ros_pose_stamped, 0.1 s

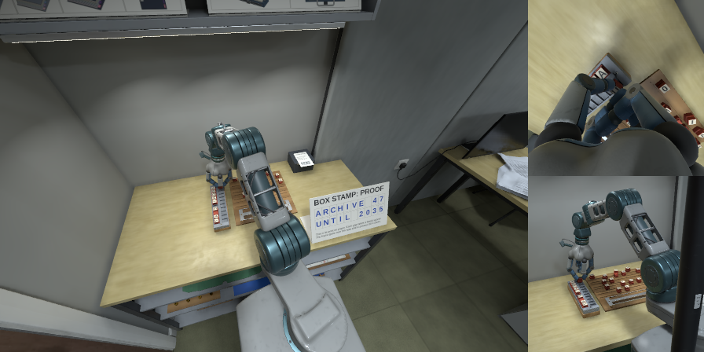R 675 200 69, 0 11 -99, 1 -99 -11, 13, tips 0 -16 157, -23 0 97, 0 16 159, 15 0 128. Base. Camera 19 143 753, 68 -17 -71, -24 -97 0
pose: {position: {x: 0.6752, y: 0.1999, z: 0.0686}, orientation: {x: -0.998, y: -0.006, z: 0.000, w: 0.056}}
gripper: {position: 0.0133}
thumb: {thumb_x: 0.0000, thumb_y: -0.0158, thumb_z: 0.1572}
index: {index_x: -0.0228, index_y: 0.0000, index_z: 0.0968}
middle: {middle_x: 0.0000, middle_y: 0.0165, middle_z: 0.1588}
ring: {ring_x: 0.0149, ring_y: 0.0000, ring_z: 0.1285}
base: {forward: 0.0000, left: 0.0000, turn_left: 0.000}

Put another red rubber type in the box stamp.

pose: {position: {x: 0.6746, y: 0.1971, z: 0.0595}, orientation: {x: -0.999, y: -0.007, z: -0.002, w: 0.053}}
gripper: {position: 0.0000}
thumb: {thumb_x: 0.0000, thumb_y: -0.0111, thumb_z: 0.1550}
index: {index_x: -0.0235, index_y: 0.0000, index_z: 0.0984}
middle: {middle_x: 0.0000, middle_y: 0.0081, middle_z: 0.1552}
ring: {ring_x: 0.0181, ring_y: 0.0000, ring_z: 0.1255}
